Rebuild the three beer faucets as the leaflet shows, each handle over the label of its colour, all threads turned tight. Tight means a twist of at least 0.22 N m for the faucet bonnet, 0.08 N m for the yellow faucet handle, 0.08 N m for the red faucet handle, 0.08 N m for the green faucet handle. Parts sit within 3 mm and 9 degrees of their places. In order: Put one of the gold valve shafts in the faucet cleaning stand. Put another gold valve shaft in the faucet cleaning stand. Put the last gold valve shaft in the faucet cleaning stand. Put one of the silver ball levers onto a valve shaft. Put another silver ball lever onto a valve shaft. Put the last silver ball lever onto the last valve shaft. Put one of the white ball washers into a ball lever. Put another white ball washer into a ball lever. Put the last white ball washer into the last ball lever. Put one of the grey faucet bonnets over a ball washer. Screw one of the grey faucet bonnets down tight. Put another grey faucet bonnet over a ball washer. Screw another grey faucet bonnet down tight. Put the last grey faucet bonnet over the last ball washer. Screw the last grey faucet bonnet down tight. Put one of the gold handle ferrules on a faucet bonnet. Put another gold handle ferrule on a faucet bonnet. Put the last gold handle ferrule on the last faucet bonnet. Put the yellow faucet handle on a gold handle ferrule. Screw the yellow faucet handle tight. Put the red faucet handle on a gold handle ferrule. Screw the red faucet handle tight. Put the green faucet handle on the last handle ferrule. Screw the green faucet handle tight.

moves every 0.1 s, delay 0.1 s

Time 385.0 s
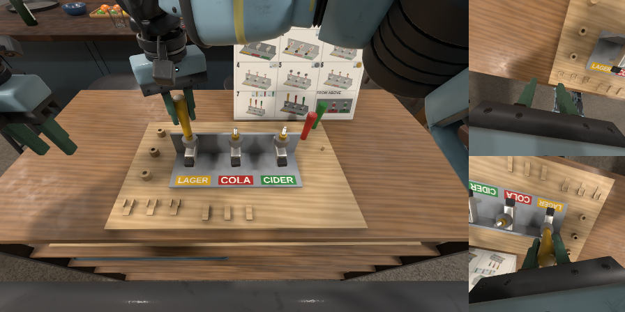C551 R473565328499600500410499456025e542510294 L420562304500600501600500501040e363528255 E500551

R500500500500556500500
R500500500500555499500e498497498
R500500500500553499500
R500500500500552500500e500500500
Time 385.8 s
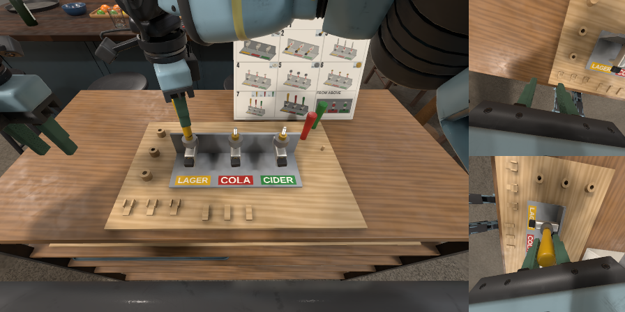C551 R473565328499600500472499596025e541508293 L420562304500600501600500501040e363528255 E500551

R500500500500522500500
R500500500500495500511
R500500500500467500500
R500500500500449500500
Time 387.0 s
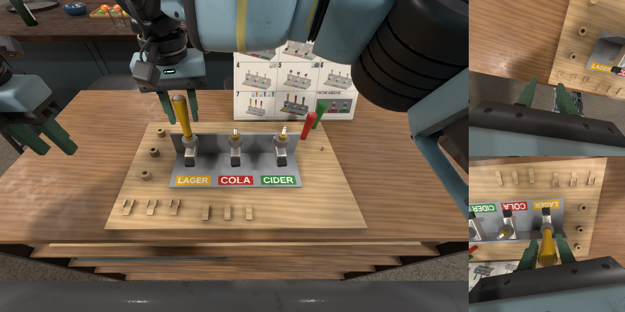C551 R473565328499600500402499482036e543516296 L420562304500600501600500501040e363528255 E500551

R500500500500442500500
R500500500500443500500
R500500500500443500500e501502500
R500500500500443500500
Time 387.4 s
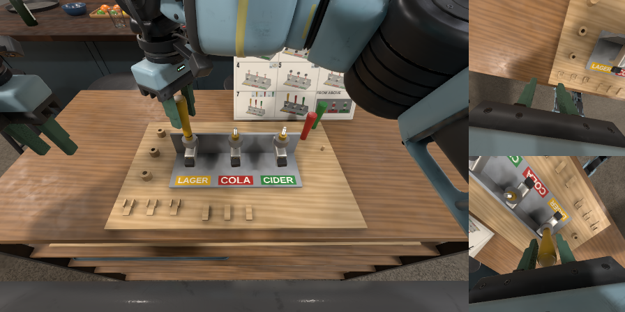C551 R473565328499600500451499413036e543519297 L420563304500600501600500501040e363528255 E500551

R500500500500442500500
R500500500500442500500
R500501500500443500500
R500500500500443500500
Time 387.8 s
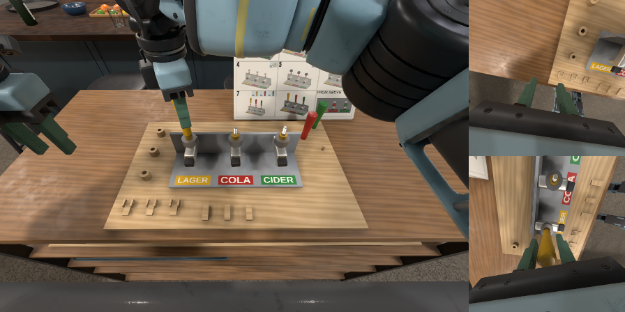C551 R473565328499600500536500407036e543519298 L420562304500600501600500501040e363528255 E500551

R500499500500443500500
R500500500500443500500
R500501500500442500500
R500500500500442500500
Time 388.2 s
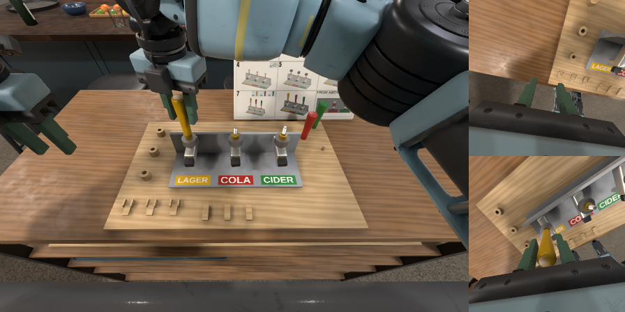C551 R473565328499600500597501478036e543522298 L420562304500600501600500501040e363528255 E500551

R500500500500443500500
R500500500500443500500
R500500500500443500500
R500500500500454500483
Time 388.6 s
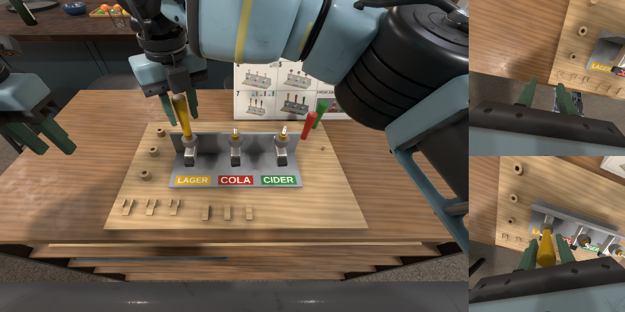C551 R473565328499600500580501561036e543523299 L420562304500600501600500501040e363528255 E500551

R500500500500476500500
hold
hold
R500500500500500500500
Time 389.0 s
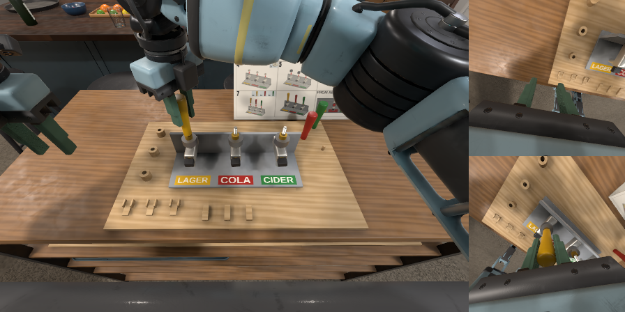C551 R473565328499600500556501583025e543524299 L420562304500600501600500501040e363528255 E500551

R500500500500500500492
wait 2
R500500500500524500500e500494499
R500500500500548500500
R500500500500557500500
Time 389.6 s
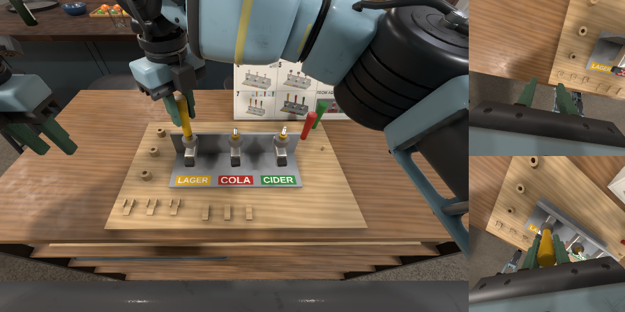C551 R473565328499600500575501566025e543524299 L420563304500600501600500501040e363529256 E500551

R500501500499557500500
R500500500500557500500
R500500500500557500500
R500500500500558500500
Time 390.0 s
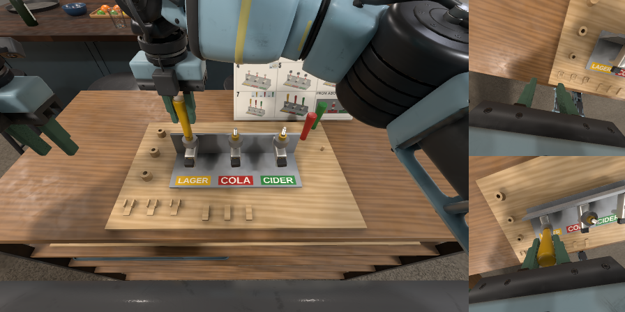C551 R473566328499600500600501496025e543523299 L420563304500600501600500501040e363528255 E500551

R500500500500557500500
R500500500500557500500
R500500500500557500500
R500500500500557500500
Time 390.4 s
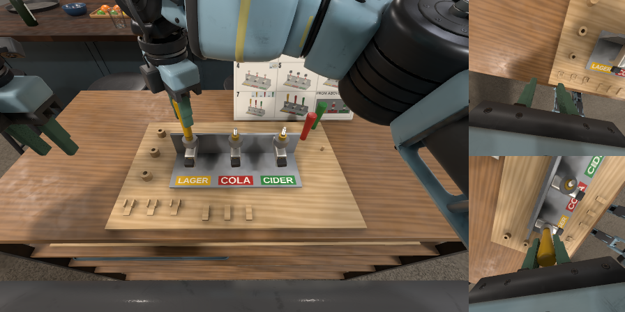C551 R473566328499600500561501421025e543521298 L420563304500600501600500501040e363528255 E500551

R500500500500558500500
R500500500500558500500
R500500500500557500500e500493498
R500500500500557500500
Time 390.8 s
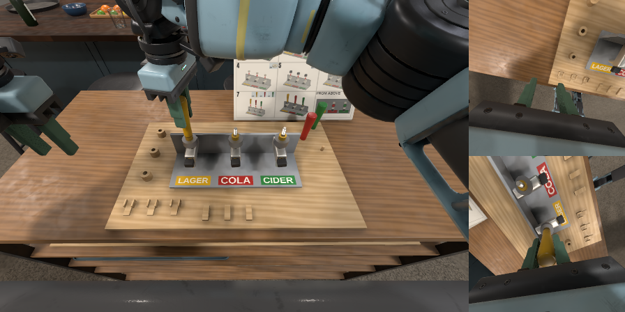C551 R473566328499600500468499405025e543520298 L420563304500600501600500501040e363528255 E500551

R500500500500557500500
R500500500500557500500
R500500500500558500500
R500500500500558500500
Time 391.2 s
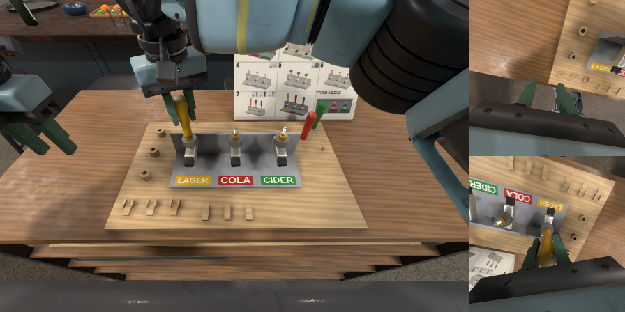C551 R473565328498600500407499464025e543516297 L420562304500600501600500501040e363528255 E500551

R500500500500557500500
R500500500500557500500e498489496
R500500500500557500500
R500500500499557500500
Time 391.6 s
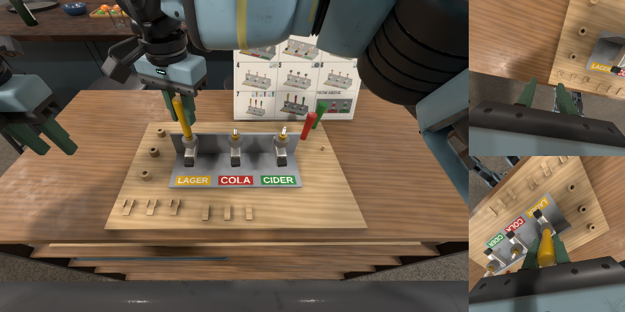C551 R473565328499600501412498548025e543513296 L420562304500600501600500501040e363528255 E500551

R500500500499558500500
R500500500500558500500
R500500500500553499500
R500500500500533500500
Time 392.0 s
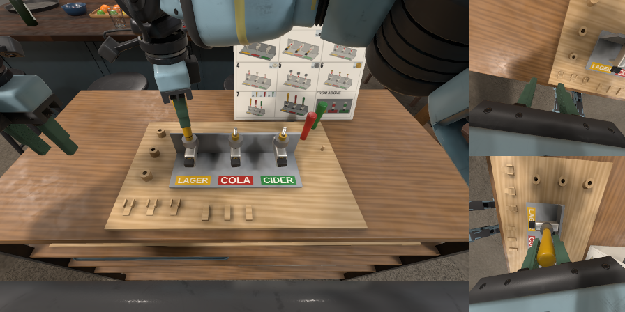C551 R473565328498600500470499596025e542510294 L420563304500600501600500501040e363528255 E500551

R500500500500508500511
R500500500500478500500
R500500499500454500500
R500500500500444500500
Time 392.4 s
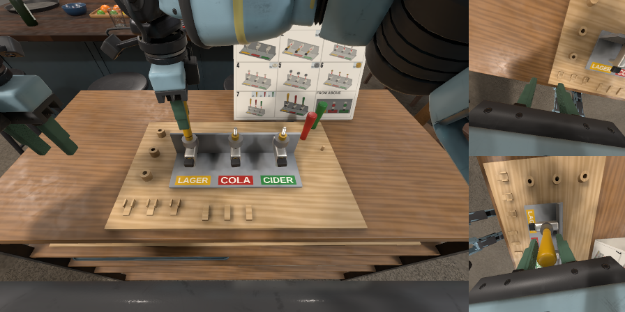C551 R473565328499600500475499597036e542509294 L420563304500600501600500501040e363528255 E500551

R500500500500443500500
R500501500500443500500
R500500500500442500500
R500500500500442500500
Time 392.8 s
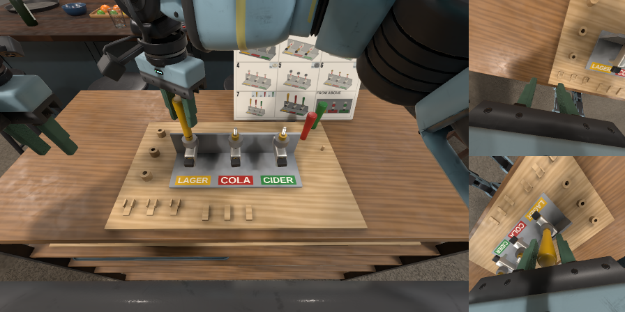C551 R473566328499600500410499543036e543513296 L420563304500600501600500501040e363528255 E500551

R500500501500443500500
R501500500500443500500
R500500500500442500500
R500500500500443500500
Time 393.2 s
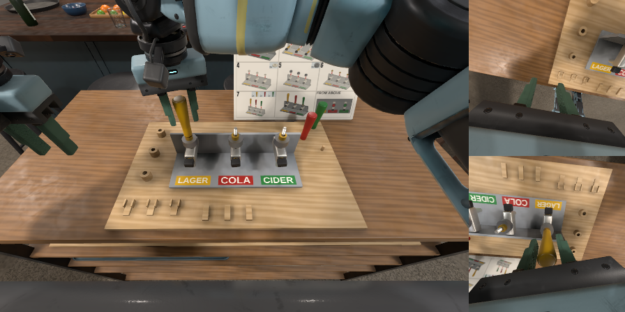C551 R473566328499600500405499468036e543517297 L420563304500600501600500501040e363528255 E500551

R500500500500443500500
R500500500500442501500
R500501500500443500500e502502500
R500500500500443500500
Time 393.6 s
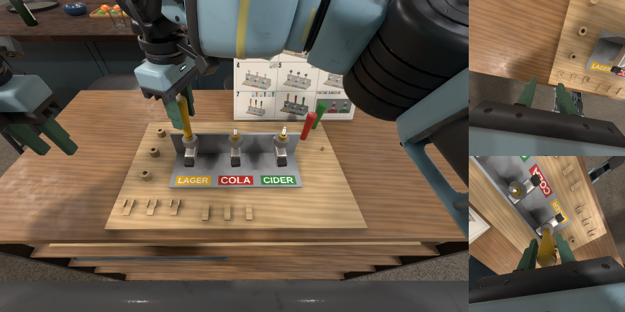C551 R473566328499600500474499403036e543519298 L420563304500600501600500501040e363528255 E500551

R499499500500442500500
R500500500500443500500
R500500500500443500500
R500500500500443500500
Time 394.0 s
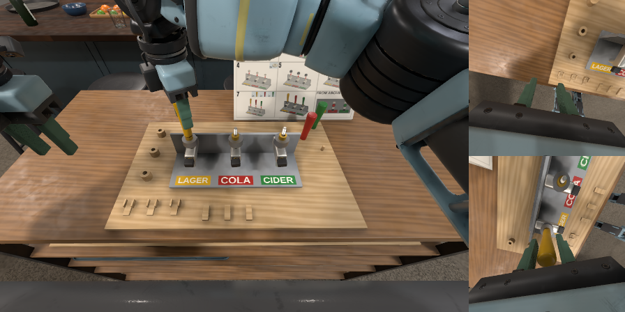C551 R473565328499600500557501418036e543521298 L420563304500600501600500501040e363528255 E500551

R500501500500442500500
R500500500500442500500
R500500500500443500500
R500500500500443500500
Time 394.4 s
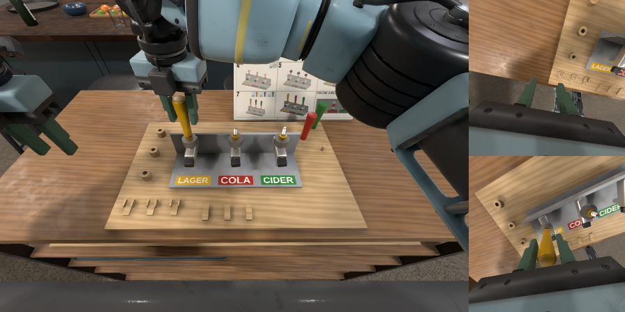C551 R473565328499600500600501492036e543523299 L420563304500600501600500501040e363528255 E500551

R500500500500442500500
R500500500500442500500
R500500500500447500483
R500500500500467500500
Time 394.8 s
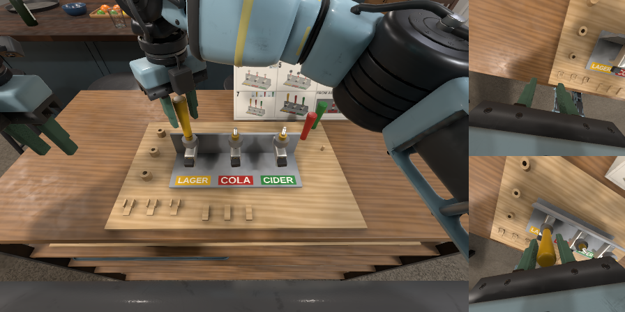C551 R473566328499600500571501571035e543524299 L420563304500600501600500501040e363528255 E500551

R500500500500488500500
hold
hold
R500500500500524500492
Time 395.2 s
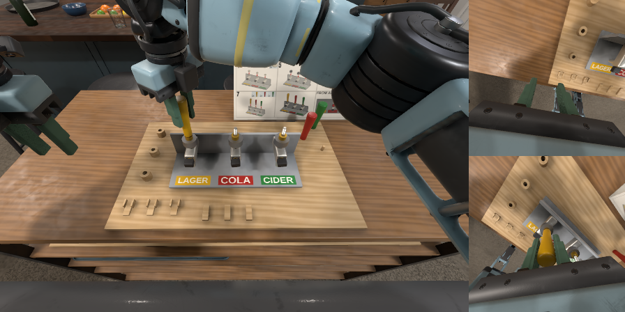C551 R473566328499600500555501583025e543525299 L420563304500600501600500501040e363528255 E500551

R500500500500549500500
R500500500500557500500
R500500500500557500500
R500500500500557500500e500493499
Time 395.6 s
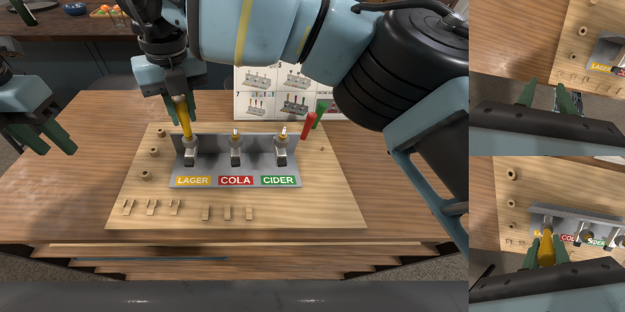C551 R473566328499600500596501529025e543524299 L420563304500600501600500501040e363528255 E500551

R500500500500558500500
R500500500500558500500
R500500500500557500500
R500500500500557500500
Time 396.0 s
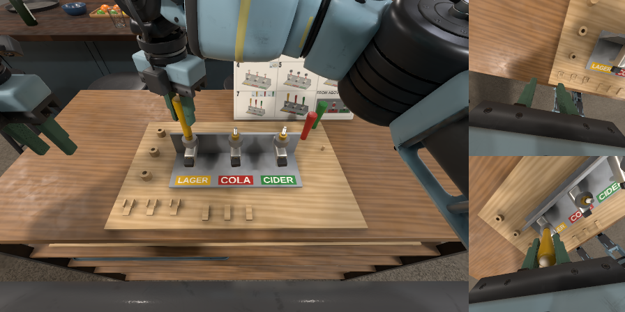C551 R473565328499600500583501445025e543522298 L420562304500600501600500501040e363528255 E500551

R500500500500558500500
R500500500500558500500
R500500500500557500500
R500500500500557500500
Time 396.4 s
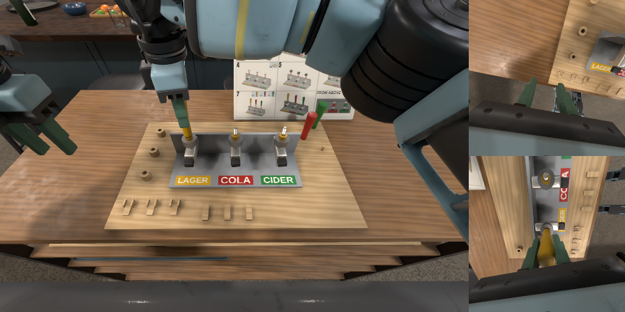C551 R473565328499600500511500401025e543520298 L420562304500600501600500501040e363528255 E500551

R500500500500558500500
R500500500500558500500
R500500500500557500500
R500500500500557500500e501491497
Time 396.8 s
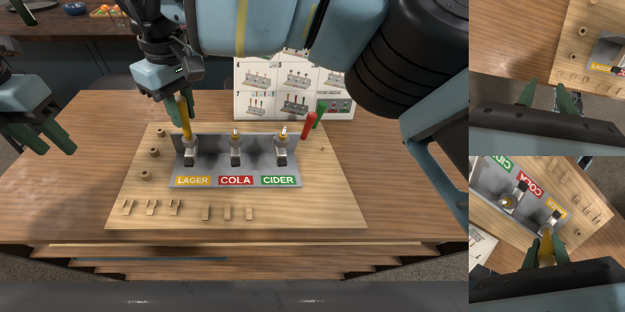C551 R473565328499600500431499428025e543518297 L420562304500600501600500501040e363528255 E500551

R500501500500558500500
R500501500500557500500
R500501500500557500500
R500501500500557500500
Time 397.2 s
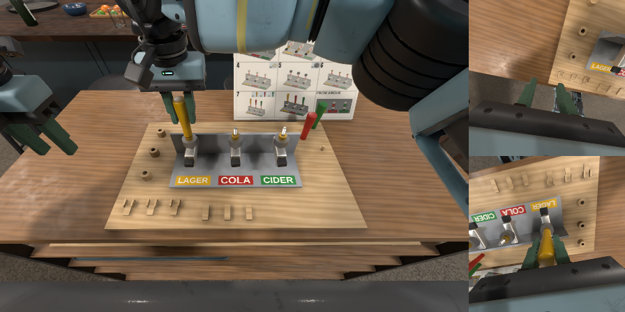C551 R473566328499600500400499496025e543515297 L420563304500600501600500501040e363528255 E500551

R500501500500558500500
R500501500500558500500
R500501500500557500500
R500501500500557500500
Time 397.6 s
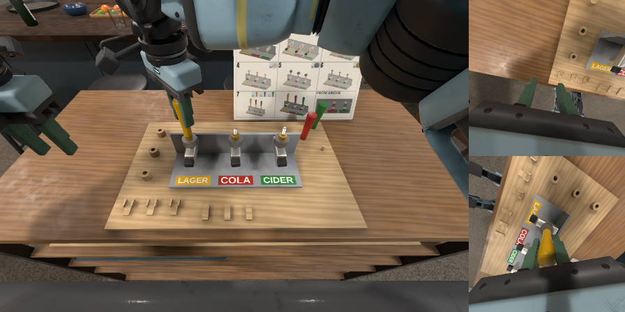C551 R473566328499600500441499581025e543512295 L420563304500600501600500501040e363528255 E500551

R500501500500554500500
R500501500499534500500
R500501500500508500511
R500501500500479500500
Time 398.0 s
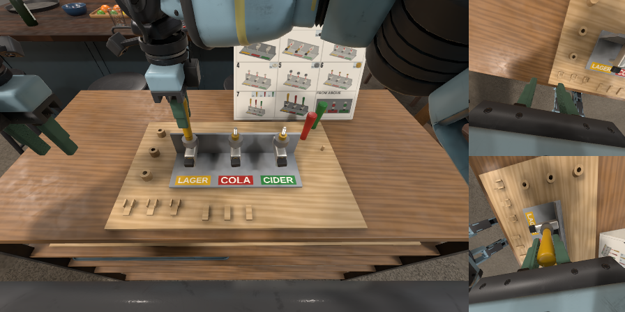C551 R473566328499600500499500600025e542510294 L420563304500600501600500501040e363528255 E500551

R500499500500457500500
R500499501500449500500
R500500500500447500500
R500500500500447500500
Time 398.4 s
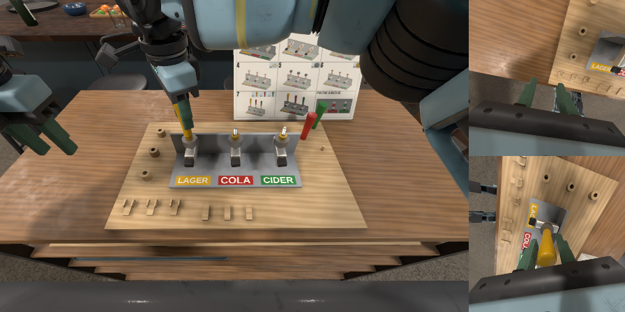C551 R473566328499600500441499581036e543512295 L420562304500600501600500501040e363528255 E500551

R500500500500447500500e500503501
R500500500500447500500
R500500500501447500500
R500500500501447500500
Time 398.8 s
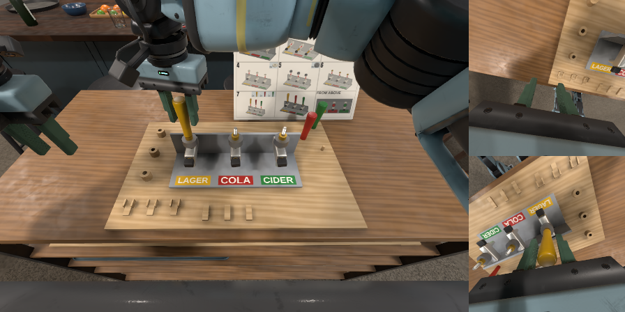C551 R473566328499600500401499513036e543514296 L420562304500600501600500501040e363528255 E500551

R500500500500447500500
R500500500500447500500
R500500500500447500500
R500500500500447500500
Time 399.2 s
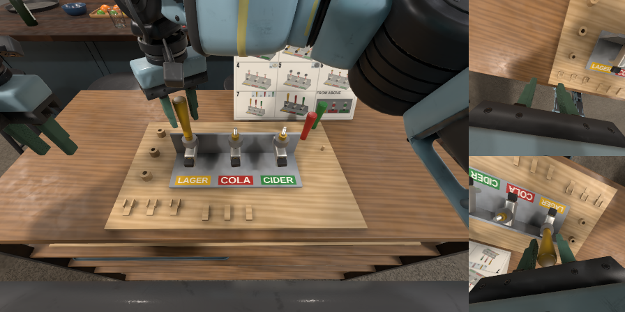C551 R473566328499600500422499437036e543517297 L420562304500600501600500501040e363528255 E500551

R500500500500447500500
R500500500500448500500
R500501500500451500483
R500500500500469500500
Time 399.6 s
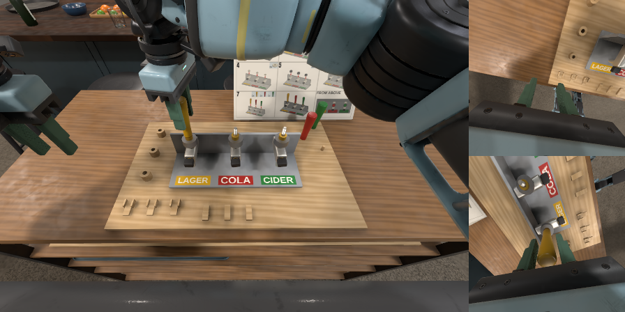C551 R473566328499600500491500400036e543520298 L420562304500600501600500501040e363528255 E500551

R500500500500489500500
hold
hold
R500500500500500500492
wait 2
R500500500500523500500
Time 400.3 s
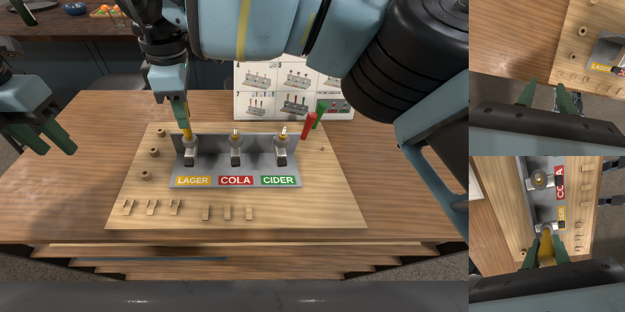C551 R473566328499600500510500400025e543521298 L420562304500600501600500501040e363528255 E500551

R500500500500545500500
R500500500500553500500
R500500500500553500500
R500500500500553500500e499492498
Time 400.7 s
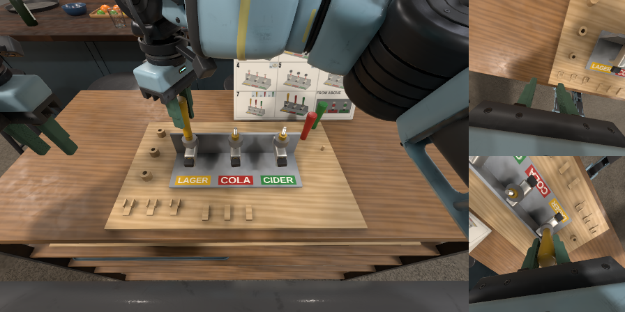C551 R473566328499600500448499415025e543519298 L420562304500600501600500501040e363528255 E500551

R500500500500553500500
R500500500500553500500
R500500500500553500500
R500500500500553500500
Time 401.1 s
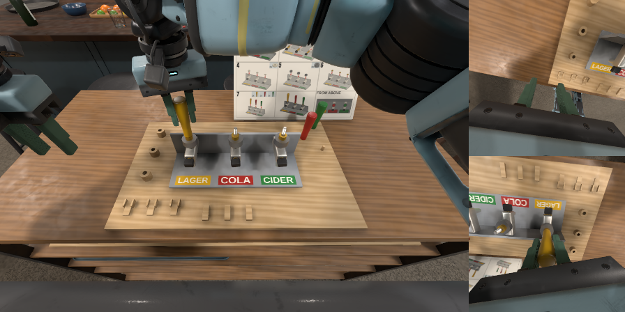C551 R473566328498600500402498479025e543517297 L420562304500600501600500501040e363528255 E500551

R500500500500553499500
R500500500500554499500
R500500500500554500500
R501500500500553500500
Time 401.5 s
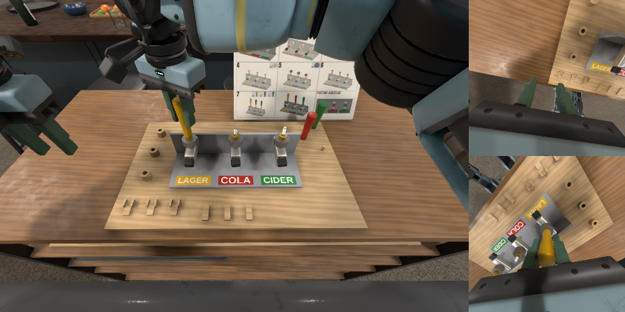C551 R473566328499600500417499556025e543514296 L420562304500600501600500501040e363528255 E500551

R501500500500553500500
R500500500499553500500e498490495
R500500500499549500500
R500500500500531500500
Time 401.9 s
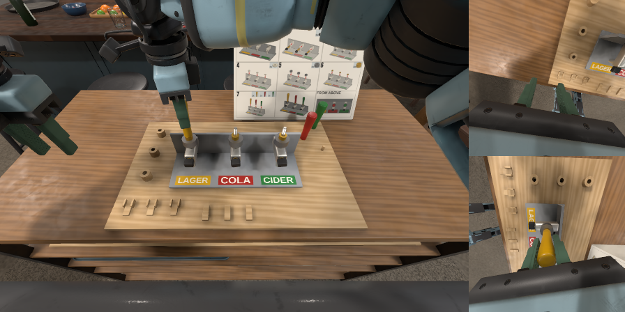C551 R473566328498600500483500599025e543510294 L420562304500600501600500501040e363528255 E500551

hold
R500500500500495500500
hold
hold
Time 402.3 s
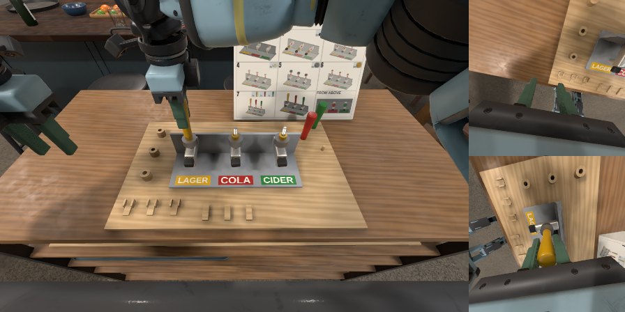C551 R473566328499600500494500600025e542509294 L420562304500600501600500501040e363528255 E500551

hold
hold
hold
hold
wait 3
